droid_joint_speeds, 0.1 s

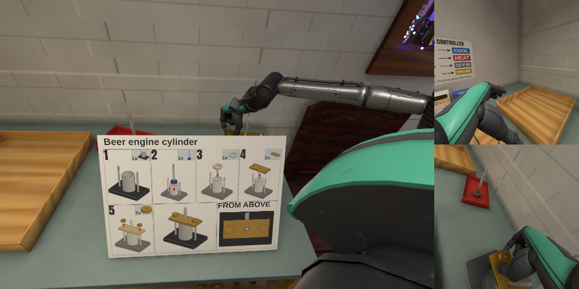R joints 61 93 -69 104 77 -42 18, 473 -466 140, -2 0 -100, 100 -1 -2, 15, tips 16 25 124, 15 67 126, 7 44 71, -9 40 63, -21 40 57. L joints -9 10 12 137 20 -50 36, 485 249 204, 61 -41 -67, -78 -48 -41, 96, tips 15 12 123, 21 -106 124, 4 -106 125, -13 -107 122, -28 -104 102. Torso joints 273. Base. Head -41 37. Camera 107 -57 555, 54 -53 -65, -65 -75 6

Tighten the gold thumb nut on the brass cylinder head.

[0.00, 0.00, 0.00, 0.00, 0.00, 0.00, 0.00, 0.82, -0.075, 0.009, 0.000, 0.059, -0.015, -0.001, 0.000, 0.000, 0.000, 0.000, 0.000, 0.000, 0.000, 0.000, 0.000, 0.00, 0.00, 0.00, 0.00, 0.00, 0.00, 0.00, 0.00, 0.000, 0.000, 0.000, 0.000, 0.000, 0.000, 0.000, 0.000, 0.000, 0.000, 0.000, 0.000, 0.000, 0.000, 0.000, 0.000, 0.000, 0.000, 0.00, 0.00, 0.00]
